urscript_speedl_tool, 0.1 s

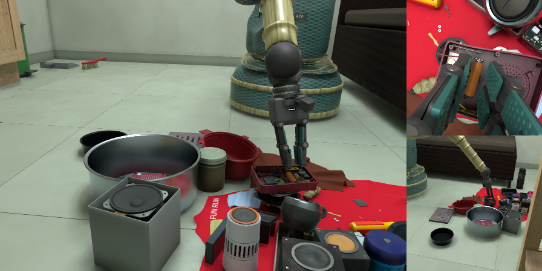R 223 317 697, 15 95 -28, -99 13 -9, 20. Camera 449, 1 35 94, 100 -2 0

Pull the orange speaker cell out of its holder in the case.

speedl(in_tool([-0.014, 0.007, 0.061, 0.00, 0.00, 0.00]), a=5)
rq_move(210)
